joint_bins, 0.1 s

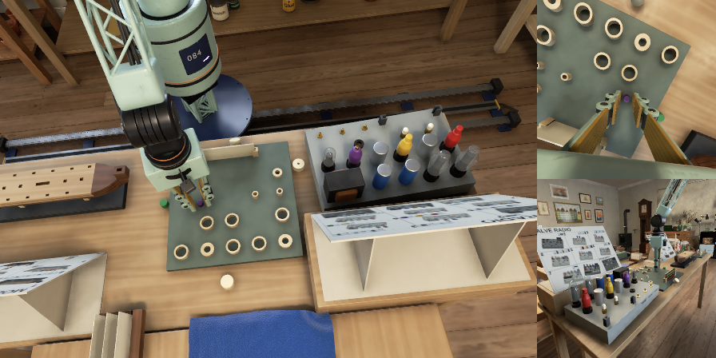R joints 30 40 110 0 29 -7, 653 -368 42, 0 0 -100, -39 -92 0, 29. Torso joints 11. Base. Camera 1109 -458 880, -39 27 -88, 68 73 -8

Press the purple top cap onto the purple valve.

128 128 128 128 128 128 41 128 128 128 128
